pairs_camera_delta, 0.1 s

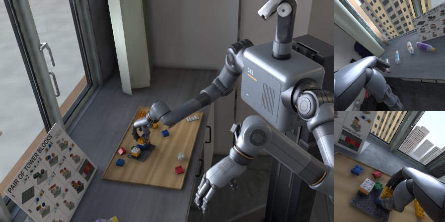R -126 138 1842, 2 85 53, -88 -24 41, 29, tips 17 21 124, 25 67 125, 6 67 124, -14 43 57. L 145 239 1065, 7 81 58, 91 -29 31, 96, tips 17 13 122, 29 -106 123, 6 -107 125, -18 -107 121. Base. Camera 1240, -7 -82 -58

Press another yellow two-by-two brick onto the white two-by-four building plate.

R: position x=+0 y=+0 z=-2 rotation rx=+0.0 ry=+0.0 rz=-0.1 grip=+2 thumb thumb_x=+0 thumb_y=-1 thumb_z=+0 index index_x=+0 index_y=+2 index_z=+0 middle middle_x=+0 middle_y=+2 middle_z=+0 ring ring_x=+0 ring_y=+0 ring_z=+0 | L: position x=+0 y=+0 z=+0 | base forward=+0 left=+0 turn_left=+0.0
